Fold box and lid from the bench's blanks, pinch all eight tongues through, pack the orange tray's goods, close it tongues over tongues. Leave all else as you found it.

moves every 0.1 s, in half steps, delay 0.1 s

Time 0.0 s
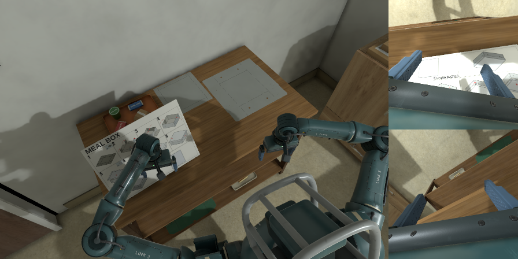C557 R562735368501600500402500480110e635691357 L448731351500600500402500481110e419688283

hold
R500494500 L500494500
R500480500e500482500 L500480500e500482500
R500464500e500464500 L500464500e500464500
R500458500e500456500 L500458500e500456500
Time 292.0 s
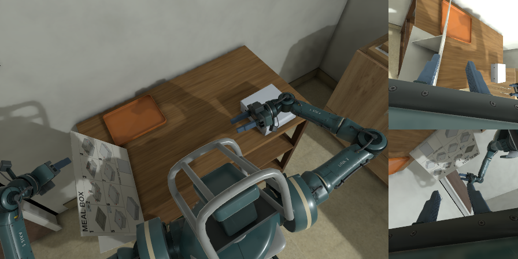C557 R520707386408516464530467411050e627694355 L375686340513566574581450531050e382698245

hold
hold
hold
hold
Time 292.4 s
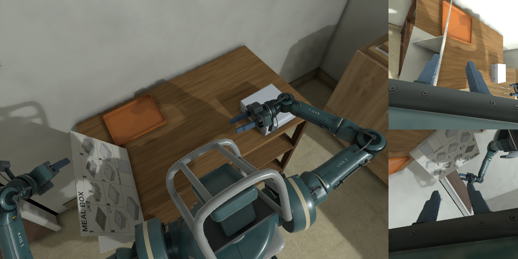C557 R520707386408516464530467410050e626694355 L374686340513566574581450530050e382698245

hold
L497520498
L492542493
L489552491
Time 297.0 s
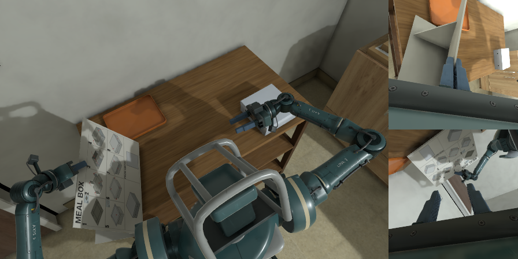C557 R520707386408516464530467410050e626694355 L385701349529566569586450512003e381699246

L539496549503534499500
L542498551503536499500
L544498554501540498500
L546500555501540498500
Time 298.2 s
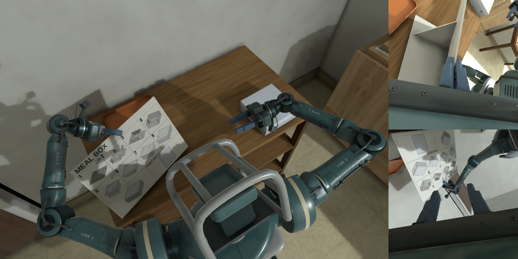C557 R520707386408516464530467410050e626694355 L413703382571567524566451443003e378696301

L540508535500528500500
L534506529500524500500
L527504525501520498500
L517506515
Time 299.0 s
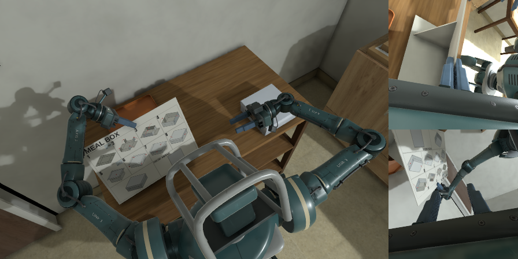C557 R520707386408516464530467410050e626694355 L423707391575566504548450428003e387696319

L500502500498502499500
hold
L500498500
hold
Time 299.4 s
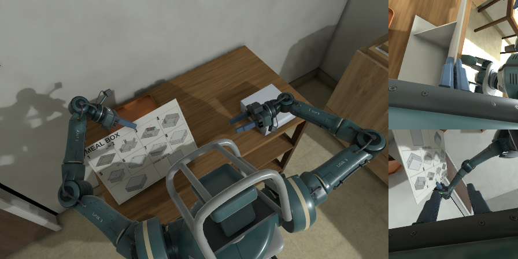C557 R520707386408516464530467411050e626694355 L423708392575566503548450428003e387696320

hold
L500506500
L500512500
hold
L500508500
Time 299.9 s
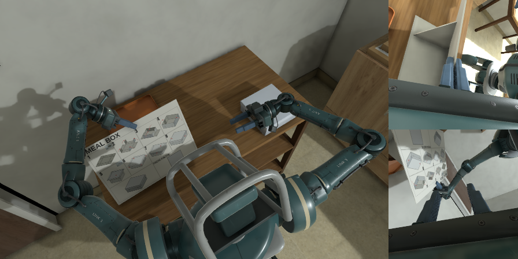C557 R520707386408516464530467410050e626694355 L423709391574567503548450428003e387696319

hold
hold
L497504501
L497502501499500497537
L497502501
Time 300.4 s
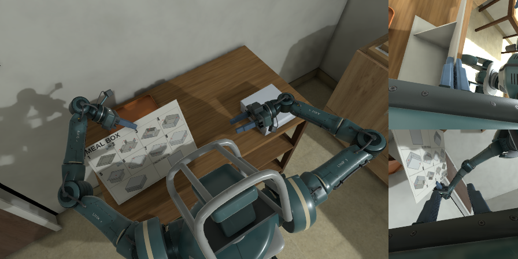C557 R520707386408516464530467410050e626694355 L423709391574567503548450428003e387696319

hold
L500498500500500500500
hold
hold
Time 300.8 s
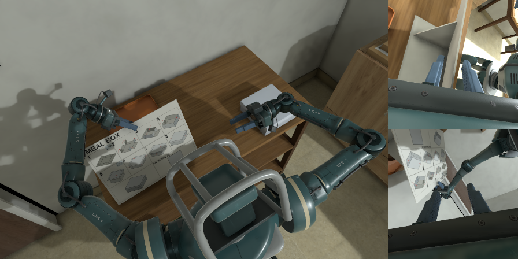C557 R520707386408516464530467411050e626694355 L423709391575566503548450428038e387697319

L499498502
L495482509
L490462517
L485446526
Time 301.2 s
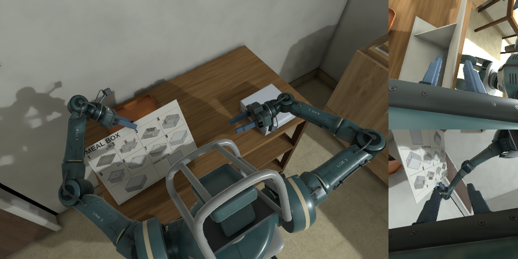C557 R520707386408516464530467410050e626694355 L422706393575566503548450428040e388696320

L486440524500500500520
L506450490
L532466449
L544476426
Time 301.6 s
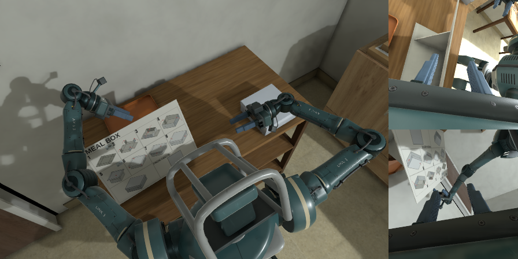C557 R520707386408516464530467411050e626694355 L422696393575566503548450428059e393689326

L548482424
L550488425
L551494423e469504439
L550498420e472504441
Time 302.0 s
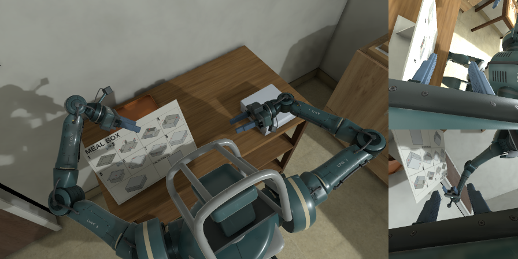C557 R520707386408516464530467411050e626694355 L432692378575567504548450428060e384692313

L550500420
L549502422
L546502427
L530500453
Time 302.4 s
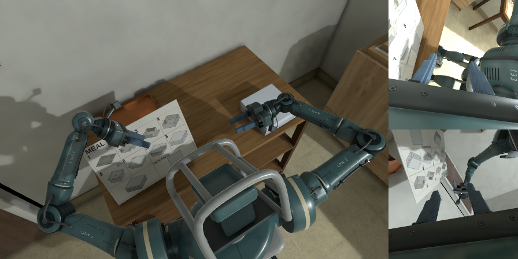C557 R520707386408516464530467411050e626694355 L443692362575566504548451428060e379693301

hold
hold
L500502500
hold
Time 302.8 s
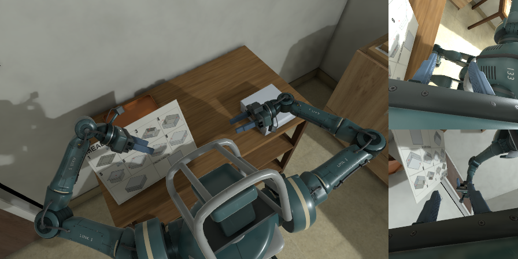C557 R520707386408516464530467411050e626694355 L445691358575566504548450428060e378693298

hold
hold
hold
hold
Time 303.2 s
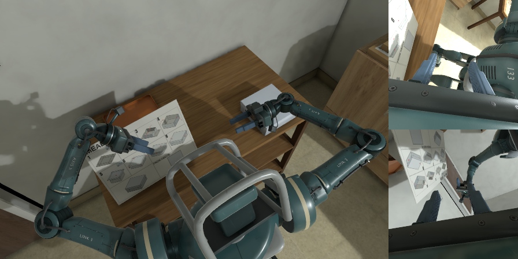C557 R520707386408516464530467411050e626694355 L445692358575566504548450428060e378694298

hold
hold
hold
hold
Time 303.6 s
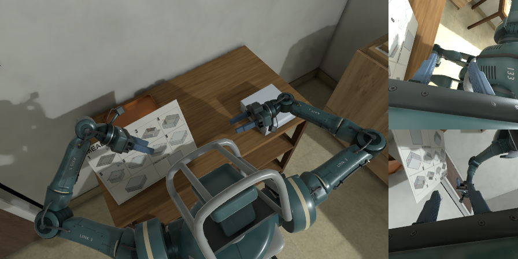C557 R520707386408516464530467410050e626694355 L445692358575566504548450428060e378694298

done
